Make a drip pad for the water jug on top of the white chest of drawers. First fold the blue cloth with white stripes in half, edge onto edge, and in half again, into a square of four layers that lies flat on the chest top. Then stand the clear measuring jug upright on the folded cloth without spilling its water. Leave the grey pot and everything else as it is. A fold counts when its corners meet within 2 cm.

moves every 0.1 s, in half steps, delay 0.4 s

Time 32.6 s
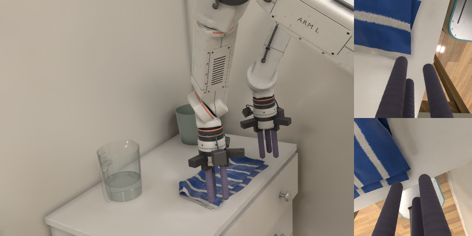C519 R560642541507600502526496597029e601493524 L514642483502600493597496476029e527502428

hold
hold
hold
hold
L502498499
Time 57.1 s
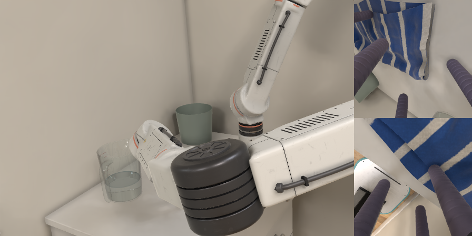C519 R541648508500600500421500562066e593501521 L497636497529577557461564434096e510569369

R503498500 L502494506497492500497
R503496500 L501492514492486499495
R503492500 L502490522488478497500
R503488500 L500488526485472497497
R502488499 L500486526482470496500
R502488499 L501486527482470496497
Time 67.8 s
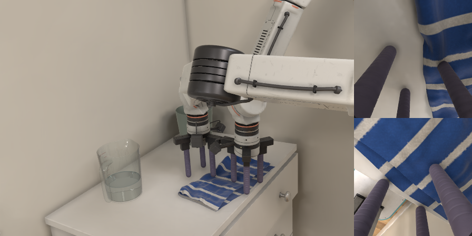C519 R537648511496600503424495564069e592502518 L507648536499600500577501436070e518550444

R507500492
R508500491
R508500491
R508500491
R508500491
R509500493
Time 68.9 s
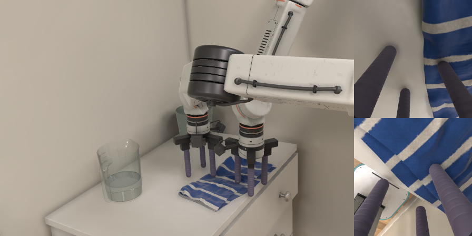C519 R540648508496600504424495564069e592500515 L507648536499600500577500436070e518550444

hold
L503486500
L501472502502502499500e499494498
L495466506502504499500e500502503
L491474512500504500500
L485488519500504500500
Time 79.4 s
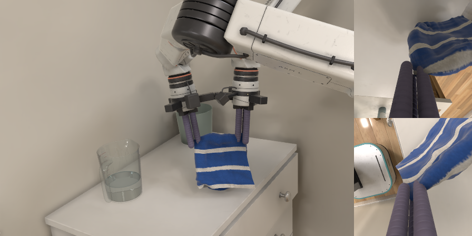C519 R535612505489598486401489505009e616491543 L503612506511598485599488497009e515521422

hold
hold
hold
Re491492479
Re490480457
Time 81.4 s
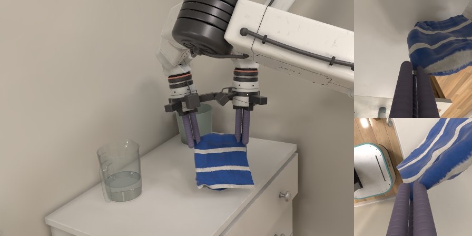C519 R535612505489598486401489506009e613481520 L503612506511598485599488497009e515521422

hold
hold
hold
hold
hold
hold
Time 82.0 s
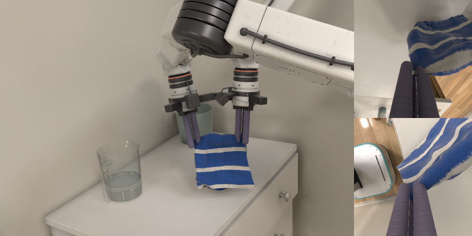C519 R535612505489598486401489505009e613481521 L503612506511598485599488497009e515521422

hold
hold
hold
hold
hold
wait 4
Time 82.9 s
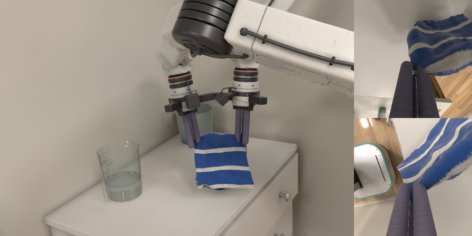C519 R535612505489598486401489505009e613481521 L503612506511598485599488497009e515521422

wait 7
R512500496499490498500 L517500487497490500500
R522502493496478498500 L532502473496478498500
R528504491493472498500 L541502465496470498500
R533506490493468498500 L547502459493466498500
R534506491493466498500 L550504456492466496500e502484476
R533506490494466495500 L550506456492466496500e499488473
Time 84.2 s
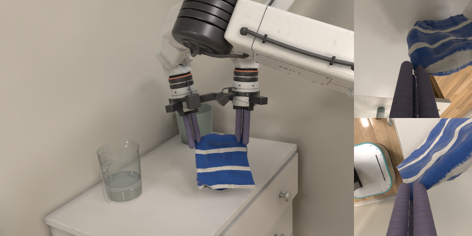C519 R536612504490598485401490500008e614482524 L505613504512598485599488503009e515519420

R531504488494466495500 L548506458492466496500e500486474
R533506490493466498500 L548506458492466496500e503486475
R534506491493466498500 L549504459495466496500
R534506491494466495500e495522529 L551506458495466496500
R534506491494466495500e492522526 L550506456492466496500
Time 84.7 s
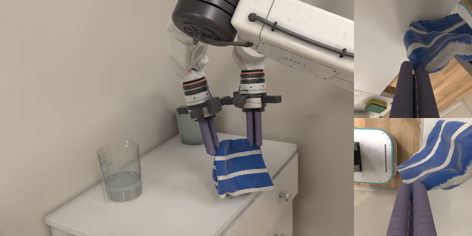C519 R544614501499597477405492470008e615486535 L518614492520597484593487535009e516512412

R534510491492466496500e492524526 L549510459492466496500
R534514491492466496500e491528527 L548514460492466496500
R532518493493466498500 L548518460494466495500
R530524497495468496500 L544524466495468496500
R527532499495474496500 L538532473496474498500e497506492
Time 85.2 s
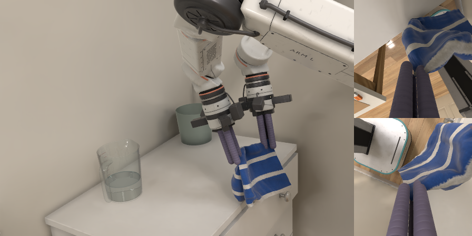C519 R553617499511596472420492441008e616491543 L531617481527595486576487564009e518507403

R514542505497484500500 L521540488496484498500e489520509
R500548513 L502546506e484530525
R480546523500498500500 L480546523e483534536
R464540533 L464540533e484534538
R454530538 L454530538e485536537
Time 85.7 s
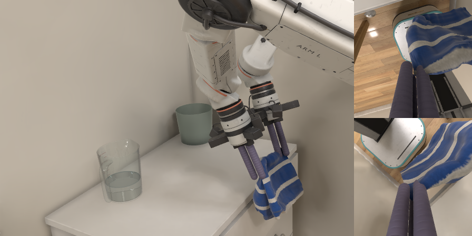C519 R561624498522593471440490421008e612500549 L542624472534594490554489584009e517507399

R448520540 L448520540e489534534
R445514540 L446514542e491532535
R445512540 L446512542e491532535
R443512541 L443512541e493534536
R443512541 L443512541e495534536
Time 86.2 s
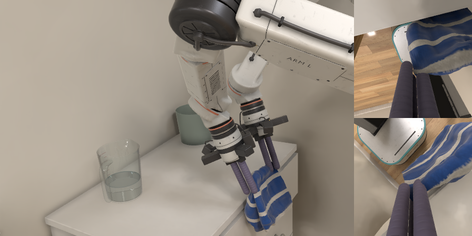C519 R552635506523593471441490420008e604510551 L533635480535593490553490584009e514516409

R445512540 L445512540e497538538
R444512538 L445510540e498538540
R444512538 L444512538e499542541
R444512538 L444512538e500546543
R447510536 L448512538
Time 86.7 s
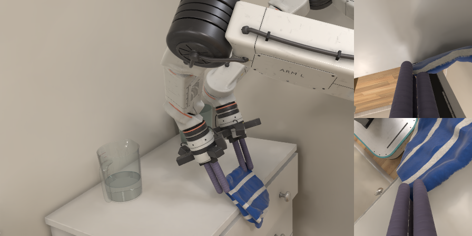C519 R536639518523593472441490420008e598521551 L517639491535593490553490584009e512525419

R453510531 L453508534
R464508525 L464506525
R475504517 L475504517
R489500509 L489502509
R498498501
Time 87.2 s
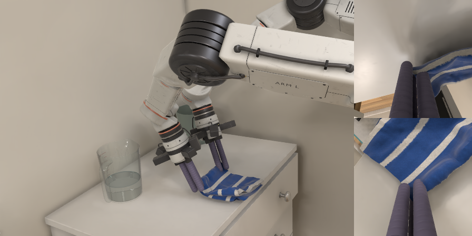C519 R520643529523593471441490420008e590535548 L501643502535593490553490584009e512536430

hold
hold
hold
hold
L502498499
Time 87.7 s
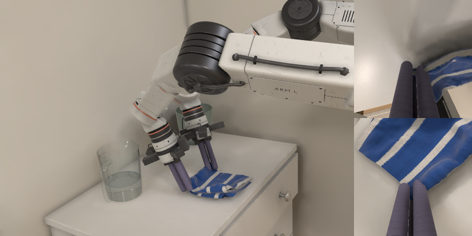C519 R515644532522593472441490420008e588539546 L496644506534593490553490584009e513539433

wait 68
R504498502500500503513 L499496498500500500513
R505496506500502503531 L496494495500500500531
R505490509 L495490494
R503484510500500500526 L492486493501500502519
R500472510 L490474497
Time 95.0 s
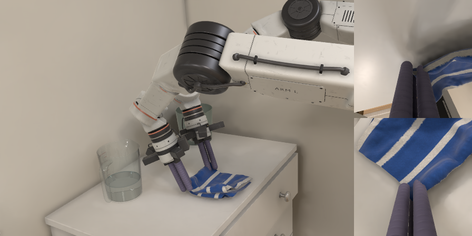C519 R515644532522593472441490420008e589539546 L496644505534593490553490584008e513539433

R498460507 L491458502500498500503
R493448508 L492446506e502494503
R495442509500502500504 L491442505500502500500
R499454506501504502500 L493454501504506502500
R507470502502504503500 L497470500505508504500
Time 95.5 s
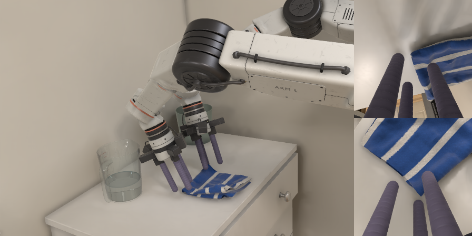C519 R514640535521594472441489420042e590536547 L494640505534594491553489584044e513536431

R512484499505506504500 L500484497506510505500
R512492499505506504500 L502492496506510505500
R514496499504506505500 L504496495506510505500
R514498499504508505503 L501496494506512505500
R514498499504508505500 L504498495506512505500
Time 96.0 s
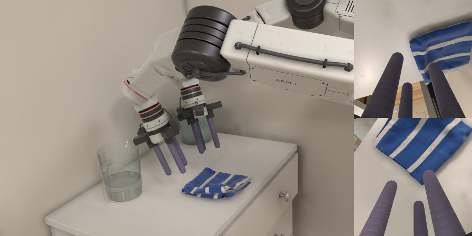C519 R514628536518594472438489422046e593528548 L491628506532594492556488582044e513530428

R513498497502506503500 L505498496506510505500
R513498497504506502500 L505498496508508504500
R512500496504506502500 L504500499507510502497
R515500493504508505500 L507500499506512505500
R519502493504510505505 L511500501508514507500
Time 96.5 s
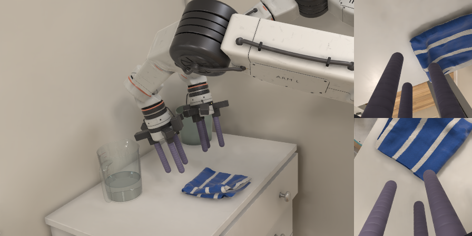C519 R517628536513596475434490426049e597521550 L491628504527596495566486574044e513528424

R524502489505514504500 L517500502511520507500
R531506484508518504504 L521504504513528507500
R532508480508520507500 L522508506515530506500e491514482
R533510477506520505505 L526508508516532508497e490518480
R533510477506520505500 L529510511516532508500
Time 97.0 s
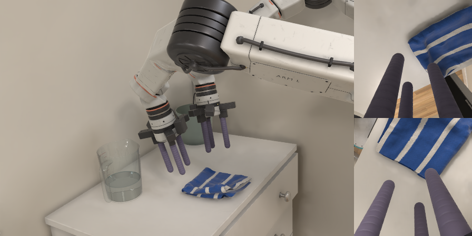C519 R521629534508597478428490431054e601515550 L493628505522598499575484565041e512526420

R534510476506520505504 L530510512515532506500
R534512476508522504500 L533510513515534506500
R534514476507522502504 L534508514515534506500
R533512474505520504500 L531508514513532507500
R534510476505520504503 L530508512513530507497
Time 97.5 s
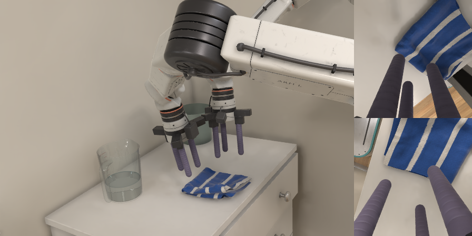C519 R529632529499599484417491446066e605504546 L500631507516598508591482537038e510528414

R531508481505518504500 L527508512512526506500e491524489
R526508485505514504500 L523506510511522504500e493522491
R519508485504510502500 L518504507510518503500e495516496
R515504491501508502500 L515502506507512502500e496514498
R509500495 L508502504504506502500e498508501
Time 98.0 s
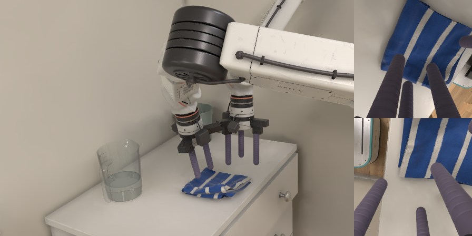C519 R538636522493599491407490463074e605495535 L508634511513598516599486505036e509531411

Le500504503
R500498500500500500500 L503496500
hold
R502500499502502499500 L503498500500500500497
R502506496502512496500 L511504507505500496500
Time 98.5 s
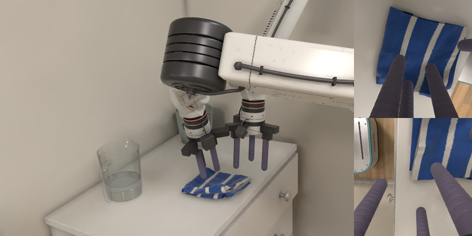C519 R542637519491599494405489470074e604493530 L511636513513597521599488491035e508533410

R501512492504522492497 L519508515509500493496
R500516490506528488500 L526510520511500491500
R499518488506530488497 L527512522513500490500
R500520490506528488500 L526516520514500492500
R501522494504522489500 L521518517512500493500e494538495
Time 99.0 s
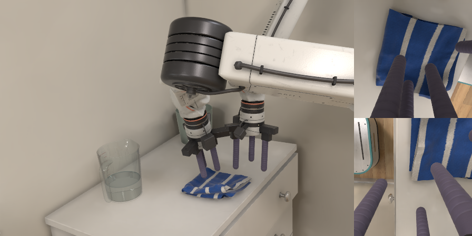C519 R541638519493600495403492477074e601494526 L513636514515596523599486491031e507535409

R502522496501512494500 L513520510e496532501
R503522498502504499494 L505522504502500499500e498524507
R500514500501502502500 L504518502
R497504500500502500494 L504514499
R494500499 L503508500
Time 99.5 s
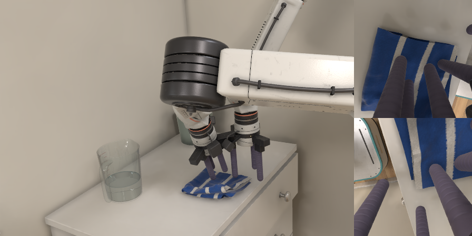C519 R541644516504600500400504501069e594499517 L518641519523592533597480489031e506542409

R496500498 L503506500
R499502498 L502506499
R500504500 L502504499
L503500500500500500497
R503502500 L503500500
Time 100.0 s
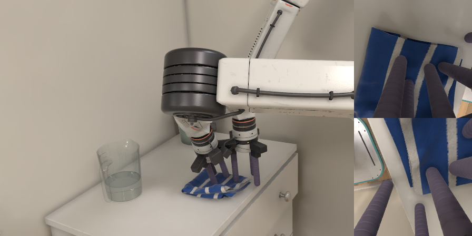C519 R540647516504600500400504503057e592501516 L519645520523591533597480489031e506544410

hold
hold
hold
hold
hold
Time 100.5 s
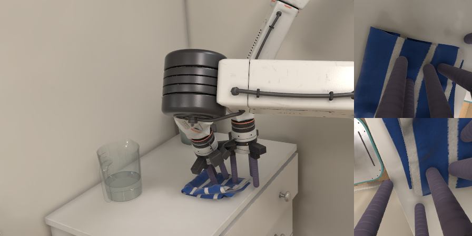C519 R539648516504600500400504502057e591502516 L519646519523591533597480489028e506545410

hold
hold
L502500503
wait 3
R503502500498500501496
R504502502498502501492
R506502501
R506502501500502500496
R506502501
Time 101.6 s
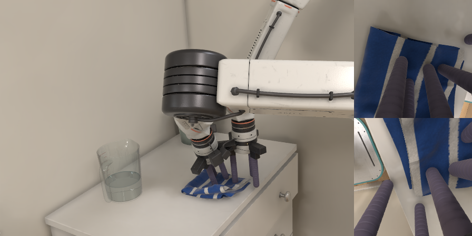C519 R539648516503600500400503502054e592502517 L519646520523591533597480489028e506545410

R506502501499502498500
hold
R506502501
hold
hold
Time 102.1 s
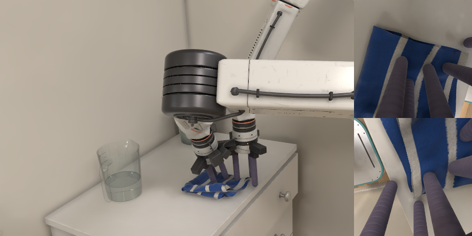C519 R539648516503600500400503504045e592502517 L519646520523591533597480489028e506545410

R507502499500504500496
R507502499500508497500
R506502498500508497500
R506502498499508498500 L502498499
L502494499
L502486499
R506498498 L500474497
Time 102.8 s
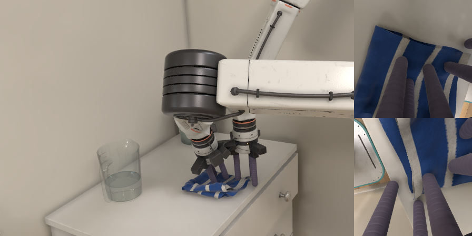C519 R540648516503600500400503508041e591502516 L519646520523591533597479489028e506545410

R506492498 L497464492
R506484501 L492460486
R504474502500502500514 L491460482e499492476
R506468505 L491464482
R506464508500500500525 L491470482
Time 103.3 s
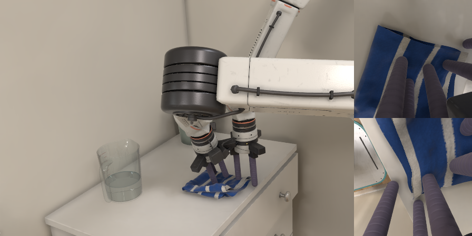C519 R540648516504600499401504511041e592501516 L518643519523591533597480489028e506542408

R507470509 L493478488
R509478511500500500507 L495484491
R508488507 L498492494
R505492504 L500496497
R504496502
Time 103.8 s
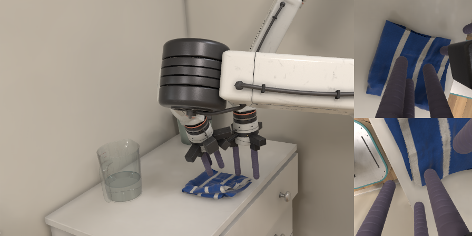C519 R541640517504600500401504511066e596496517 L515633514523591533597480489028e506538401

hold
hold
hold
hold
R508496504500500500503 L492480499497496502503
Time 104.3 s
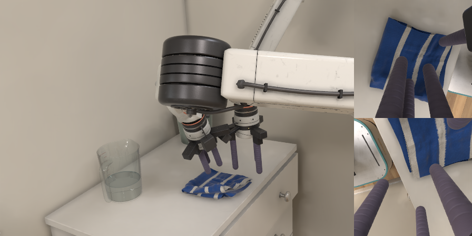C519 R542638518504600500401504512069e598494517 L514632513523591533597479489028e506538400

R515492509500500500506 L479460496495492504506
R523488513 L469438493492490506500e507466499
R529488515500500500505 L460428491491486507503e510460503
R529488518 L453420491488484507500e513452507
R530486520500500500505 L449420489486482508503e515452513
R534484521 L437426491486480508500e516456518
R539484521500500500506 L426436489485480509500e515466526
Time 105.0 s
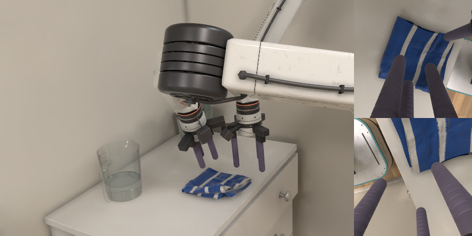C519 R545636520504600500401504512080e601492519 L508622512518594531598482496037e508530399

R540484522 L416456489483480511500
R538484523500500500504 L409478490484480512504
R534484521 L410494491487480510500
R532486518500500500503 L415504492489482509500
R527488515 L428510492489486509500e498522547
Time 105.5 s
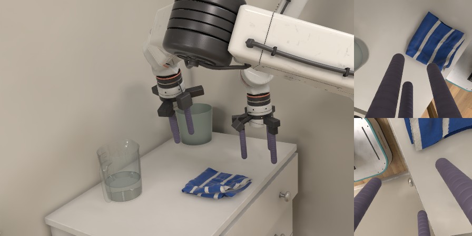C519 R554633526504600500401504511092e608486522 L490603509506598520598491516040e512518404

R523490513 L441508495491488507500
R517492509e504496502 L456506496494490505500
R513494507 L470502498496494505503
L485502497
R504498499
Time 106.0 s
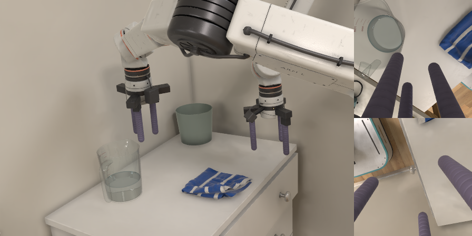C519 R562629531504600499401504511099e614482525 L467603507496600509594501533044e513521415

hold
hold
hold
hold
L497514500
